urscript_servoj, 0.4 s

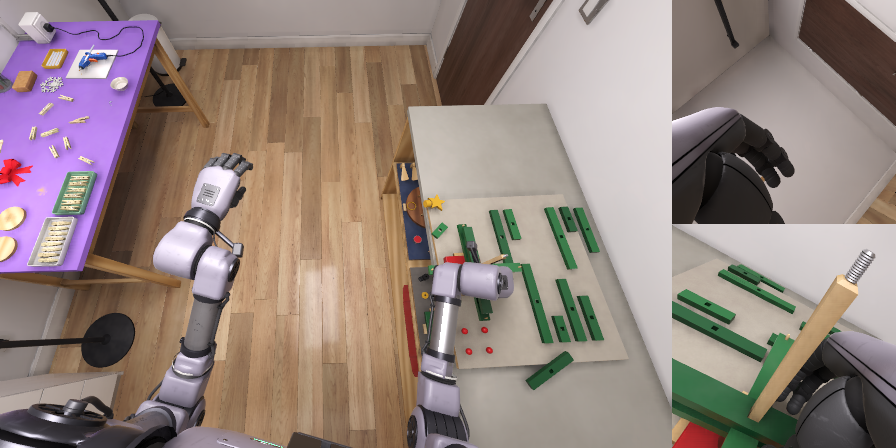R joints 0 -1 96 -35 -79 82, 446 -356 120, 17 5 -98, 22 -98 -1, 37, tips 15 21 124, 23 75 125, 5 72 125, -11 40 64, -27 38 58. L joints -14 9 135 0 -40 0, 478 295 345, 69 8 -72, -73 12 -67, 42, tips 15 -18 124, 23 -76 125, 5 -75 125, -13 -76 122, -34 -76 109. Torso joints 645. Base. Head 13 69. Camera 214 13 882, 35 8 -93, 23 -97 0
servoj([-0.0025, -0.0238, 1.6768, -0.6175, -1.3859, 1.4298]) # right
rq_move(156) # right
set_thumb([0.015, 0.021, 0.124]) # right
set_index([0.023, 0.075, 0.125]) # right
set_middle([0.005, 0.072, 0.125]) # right
set_ring([-0.011, 0.040, 0.064]) # right
set_little([-0.027, 0.038, 0.058]) # right
servoj([-0.2477, 0.1500, 2.3505, -0.0021, -0.7041, 0.0029]) # left
rq_move(143) # left
set_thumb([0.015, -0.018, 0.124]) # left
set_index([0.023, -0.076, 0.125]) # left
set_middle([0.005, -0.075, 0.125]) # left
set_ring([-0.013, -0.076, 0.122]) # left
set_little([-0.034, -0.076, 0.109]) # left
set_torso([0.645])
set_base([0.000, 0.000, 0.0000])
set_head([0.2327, 1.2000])

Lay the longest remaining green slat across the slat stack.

servoj([-0.0628, 0.1474, 1.7975, -0.4477, -1.4548, 1.4158]) # right
rq_move(158) # right
set_index([0.023, 0.073, 0.125]) # right
set_ring([-0.011, 0.040, 0.066]) # right
set_little([-0.027, 0.037, 0.060]) # right
servoj([-0.2469, 0.1472, 2.3507, -0.0015, -0.7049, 0.0000]) # left
set_index([0.023, -0.075, 0.125]) # left
set_ring([-0.014, -0.076, 0.122]) # left
